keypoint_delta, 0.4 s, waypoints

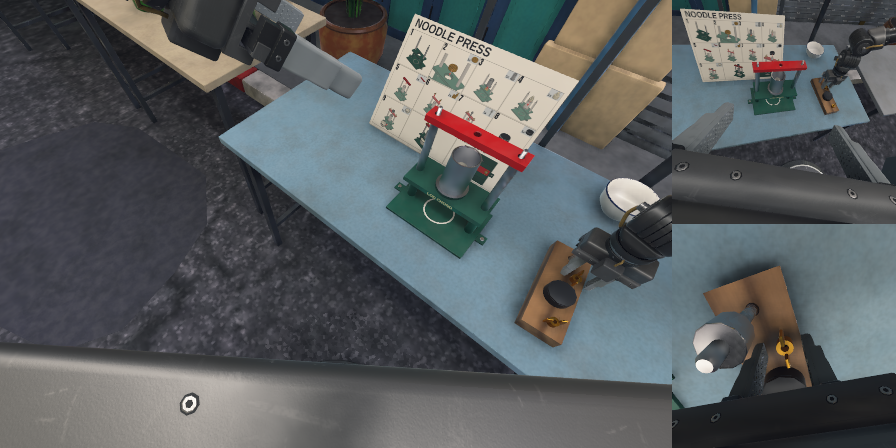R 515 621 247, 0 100 0, 74 0 -67, 40. L -20 157 285, 69 64 34, 45 -1 -89, 110. Base. Camera 669, 0 85 52, 100 0 0

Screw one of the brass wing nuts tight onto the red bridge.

R500504500530500473470500527 L500500500 B500500499
